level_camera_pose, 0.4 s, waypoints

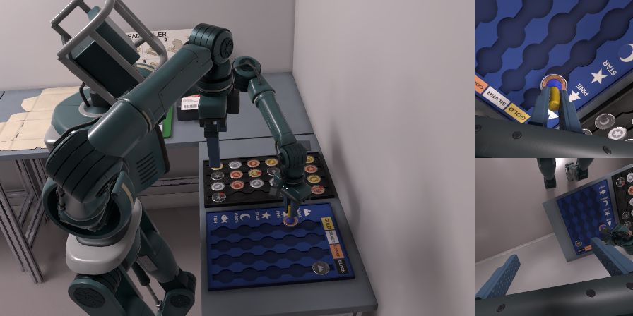R -56 541 760, 0 100 0, 8 0 100, 110. L 125 984 1020, 0 100 0, -60 0 80, 15. Base. Camera 1059, -2 61 79, 100 4 0
R486635440500600500508500600110 L531746505500600500440500580015 B500500500

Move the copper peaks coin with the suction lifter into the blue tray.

L544746485500600500441500581000
